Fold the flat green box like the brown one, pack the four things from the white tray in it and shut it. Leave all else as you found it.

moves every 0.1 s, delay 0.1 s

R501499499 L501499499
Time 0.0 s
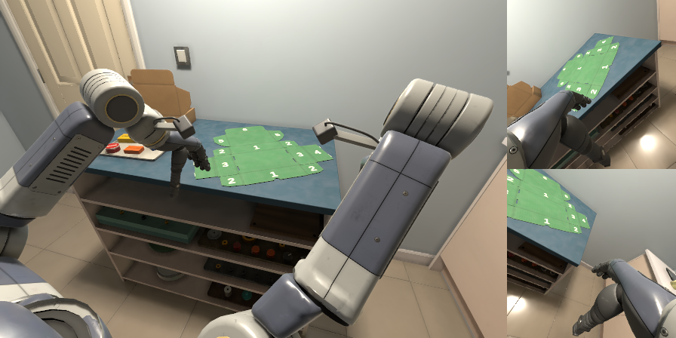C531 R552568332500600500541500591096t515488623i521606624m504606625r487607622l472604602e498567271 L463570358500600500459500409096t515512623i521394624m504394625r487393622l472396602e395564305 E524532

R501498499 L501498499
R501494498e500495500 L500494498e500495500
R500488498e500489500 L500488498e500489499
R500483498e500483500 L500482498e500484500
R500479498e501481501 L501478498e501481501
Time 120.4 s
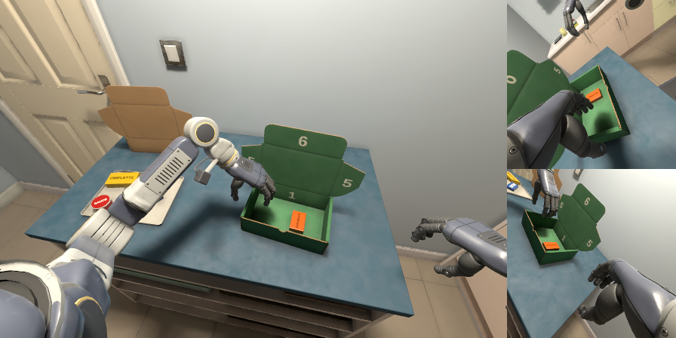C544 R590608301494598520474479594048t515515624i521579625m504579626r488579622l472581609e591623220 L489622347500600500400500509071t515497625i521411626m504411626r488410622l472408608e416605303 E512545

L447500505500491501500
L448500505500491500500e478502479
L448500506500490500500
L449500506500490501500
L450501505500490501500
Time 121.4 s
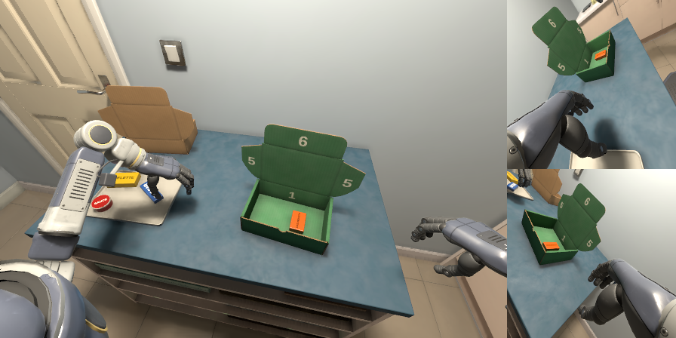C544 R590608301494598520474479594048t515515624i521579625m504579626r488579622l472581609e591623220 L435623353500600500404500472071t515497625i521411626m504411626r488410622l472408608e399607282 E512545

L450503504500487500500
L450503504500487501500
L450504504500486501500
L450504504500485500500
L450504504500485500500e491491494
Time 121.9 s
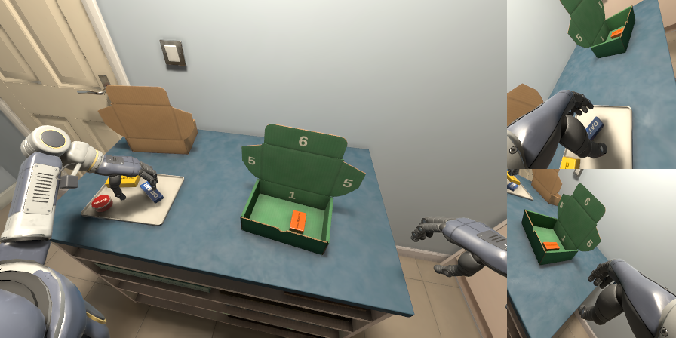C544 R590608301494598520474479594048t515515624i521579625m504579626r488579622l472581609e591623220 L407626356500600500414500448071t515497625i521411626m504411626r488410622l472408608e394604277 E512545

L450504504500485501500e490490496
L450504503500485501500e491490498
L450505503500484501500e493490499
L453504503501485501500e494489501
L472502502501491500500e496493501
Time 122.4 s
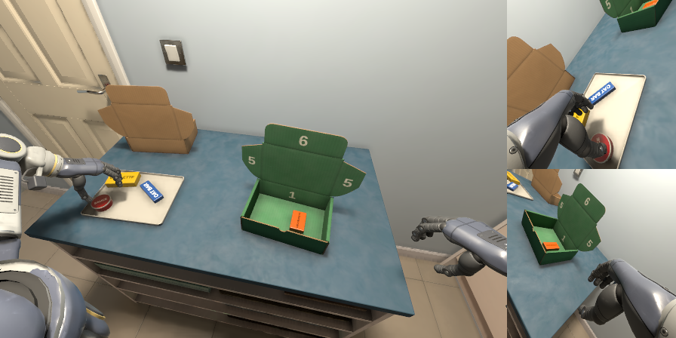C544 R590608301494598520474479594048t515515624i521579625m504579626r488579622l472581609e591623220 L377629359500600500435500424071t515497625i521411626m504411626r488410622l472408608e390599276 E512545

L492500500
hold
L501499499500500501500
R501500499 L501502499i500499500m500499500r500499500
L499514501
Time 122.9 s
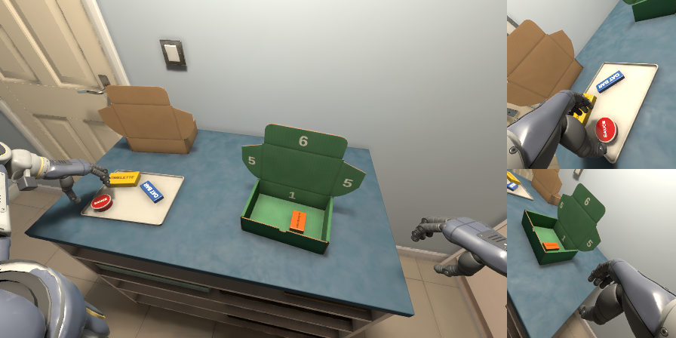C544 R590608301494598520474479594048t515515624i521579625m504579626r488579622l472581609e591623221 L375629359500600500437500422071t515497625i521410626m504411626r488410622l472408608e389598276 E512545

L498526502
L499528502
L500524500
L500519499
L501514499
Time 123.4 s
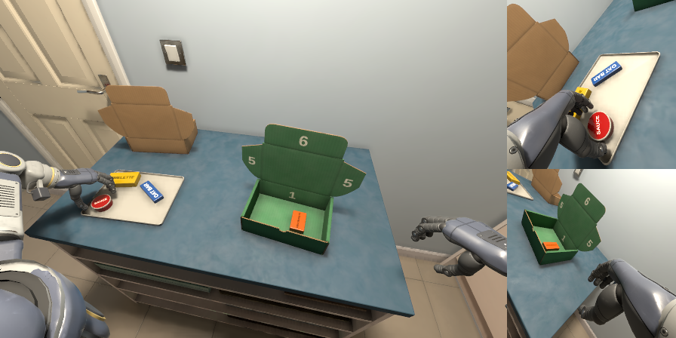C544 R590608301494598520474479594048t515515624i521579625m504579626r488579622l472581609e592623220 L374643360500600500437500422072t515497625i521410626m504410626r488409622l472408608e392602277 E512545

L501507499
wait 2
L500499499
hold
Lt500497500i500503500m500504500r500504500l500504501
Lt500496500i500504500m500505500l500505501
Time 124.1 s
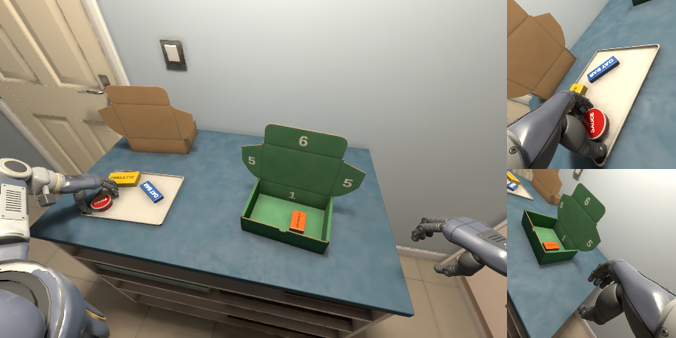C544 R590608301494598520474479594048t515515624i521579625m504579626r488579622l472581609e591623220 L374645360500600500437500422070t515496625i521410626m504411626r488410622l473409609e393602277 E512545

Lm500505500r500505500l500506501
Lt500497500i500504500m500505500r500505500l500505500
Lt500497500i500504500m500505500r500505500l500504500
Lt500497500i500504500m500505500r500505500l500504500
Lt500496500i500504500m500505500r500505500l500504500
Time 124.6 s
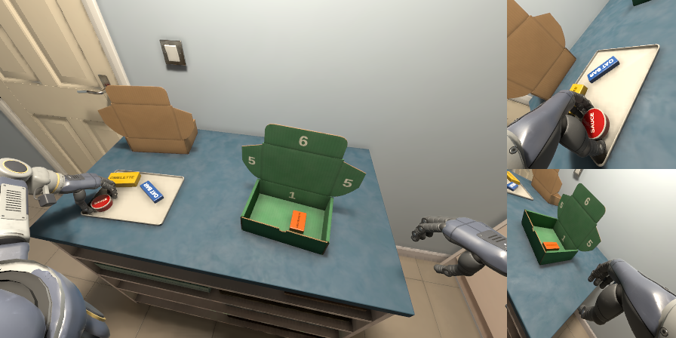C544 R590608301494598520474479594048t515515624i521579625m504579626r488579622l472581609e591623220 L374645360500600500437500422058t515491625i521417626m504419626r488418622l473418609e393602277 E512545

Lt500496500i500505500m500505500r500505500l500504500
Lt500496500i500505500m500506500r500505500l500504500
Lt500496500i500505500m500506500r500505500l500504500
Lt500501500i500505500m500506500r500505500l500504500
Lt500497499i500502499m500501499r500505500l500504500
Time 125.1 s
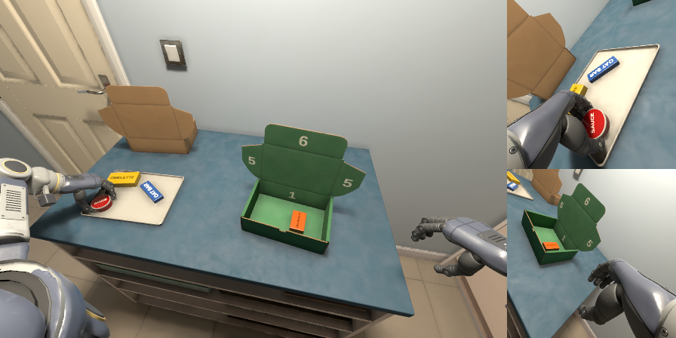C544 R590608301494598520474479594048t515515624i521579625m504579626r488579622l472581609e591623220 L374645360500600500437500422048t515488625i521423626m504426626r488426622l473424609e393602277 E512545

Lt500491499i500503499
Lt501484498i500504499m500501499
Li500506499m500503499
Lt501487499i500509499m500506499r500502500l500502500
hold
hold
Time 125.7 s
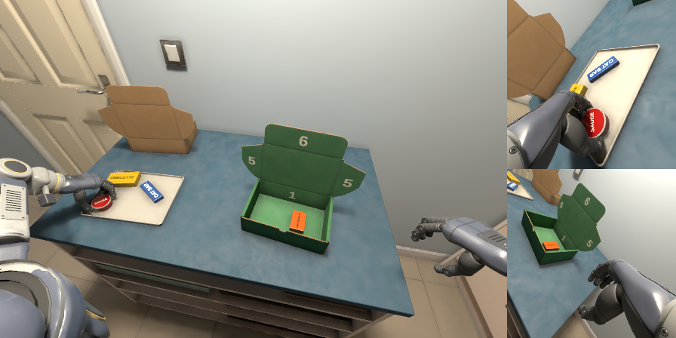C544 R590608301494598520474479594048t515515624i521579625m504579626r488579622l472581609e592623220 L374645360500600500437500422045t515485624i521423625m504426625r488430622l473428609e393603277 E512545

hold
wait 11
L501499498
L502499498
hold
hold
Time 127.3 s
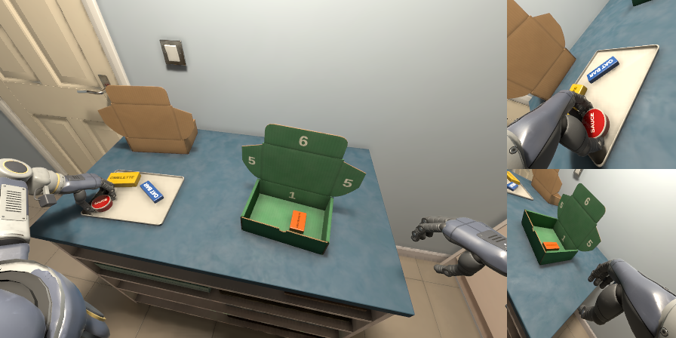C544 R590608301494598520474479594048t515515624i521579625m504579626r488579622l472581609e592623220 L374645360500600500437500422045t515486624i521424625m504427625r488431622l473428609e393603277 E512545

hold
L500487499
L500475499
L501466499
L502464499e491487500
L507472498
